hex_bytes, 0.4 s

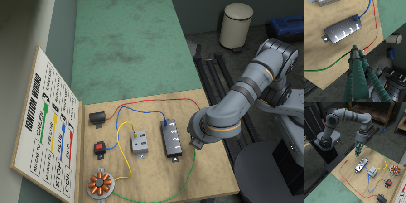R 105 776 492, -13 88 47, -43 -47 77, 14. Base. Camera 870, -4 78 63, 100 5 0

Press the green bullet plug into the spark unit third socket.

8EF93B85D99C94EAE5F16800800800
